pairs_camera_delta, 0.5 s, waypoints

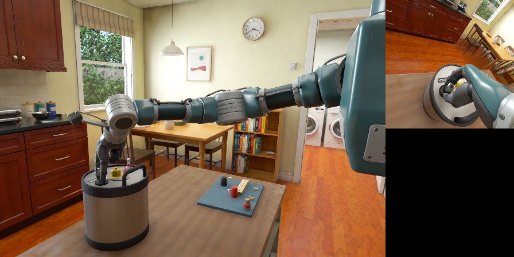R -265 133 715, -16 98 12, -43 -18 89, 19, tips 14 29 124, 24 63 126, 6 63 126, -10 41 57, -22 42 51. Base. Camera 1310, 2 -98 -19

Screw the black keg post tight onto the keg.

position x=+1 y=-2 z=+1 rotation rx=+0.6 ry=-25.2 rz=-4.9 grip=+8 thumb thumb_x=+1 thumb_y=-5 thumb_z=+0 index index_x=+0 index_y=+6 index_z=+0 middle middle_x=+0 middle_y=+5 middle_z=+0 ring ring_x=+0 ring_y=-1 ring_z=+1 little little_x=+0 little_y=-1 little_z=+1 | base forward=+0 left=+0 turn_left=+0.0
